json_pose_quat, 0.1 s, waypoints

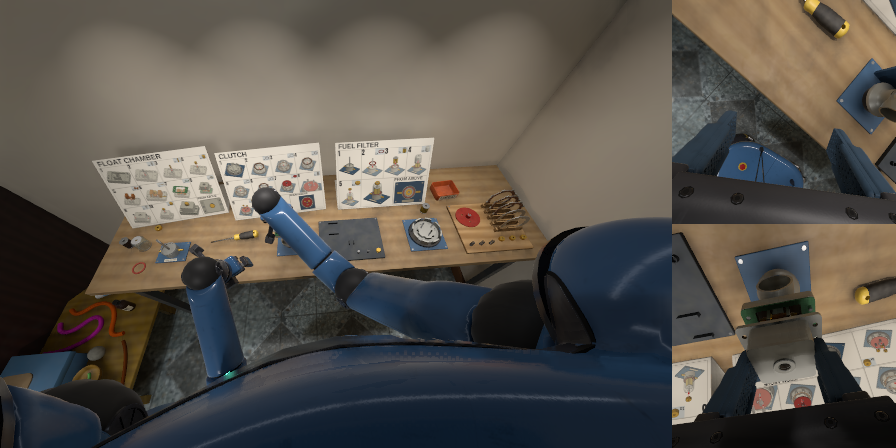R 578 79 187, 35 -4 -94, 13 99 0, 58. L 418 249 174, 37 4 -93, 40 -91 13, 94. Base. Camera 98 -15 864, 53 -11 -84, -21 -98 0
{"right": {"position": [0.578, 0.079, 0.187], "rotation": [0.179, 0.062, 0.982, -0.010], "gripper": 0.058}, "left": {"position": [0.418, 0.249, 0.174], "rotation": [0.023, 0.958, 0.215, 0.188], "gripper": 0.094}, "base": [0.000, 0.000, 0.000]}

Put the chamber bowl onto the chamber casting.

{"right": {"position": [0.578, 0.080, 0.180], "gripper": 0.048}, "left": {"position": [0.417, 0.249, 0.174], "rotation": [0.024, 0.958, 0.216, 0.186]}, "base": [0.000, 0.000, -0.001]}
